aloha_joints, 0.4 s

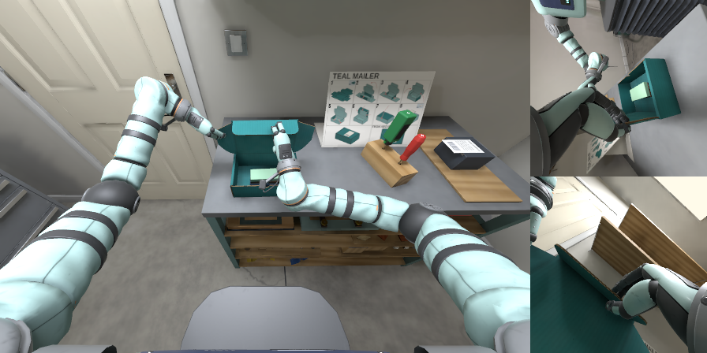R joints 52 34 -66 106 -35 -81 122, 561 -28 211, 95 17 -26, 25 4 97, 12, tips 13 27 104, 18 51 106, 4 51 106. L joints 59 28 -6 63 126 -122 -77, 594 152 175, 48 -44 -76, 67 74 0, 2, tips 12 -29 104, 18 -39 104, 4 -47 105. Torso joints 283. Base. Head 0 46. Camera 117 1 546, 63 0 -78, 0 -100 0
[1.029, 0.489, -0.105, 1.106, 2.206, -2.136, -1.344, 0.03, 0.012, -0.029, 0.104, 0.018, -0.039, 0.104, 0.004, -0.047, 0.105, 0.908, 0.589, -1.157, 1.843, -0.613, -1.411, 2.134, 0.15, 0.013, 0.027, 0.104, 0.018, 0.051, 0.106, 0.004, 0.051, 0.106, 0.283, 0.000, 0.000, 0.000, 0.001, 0.803]

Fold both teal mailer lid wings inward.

[1.027, 0.488, -0.104, 1.109, 2.201, -2.132, -1.343, 0.00, 0.014, -0.040, 0.100, 0.017, -0.035, 0.102, 0.004, -0.044, 0.103, 0.964, 0.662, -1.008, 2.115, -0.039, -1.521, 1.794, 0.41, 0.013, 0.017, 0.104, 0.018, 0.062, 0.105, 0.004, 0.065, 0.105, 0.283, 0.000, 0.000, 0.000, 0.003, 0.803]
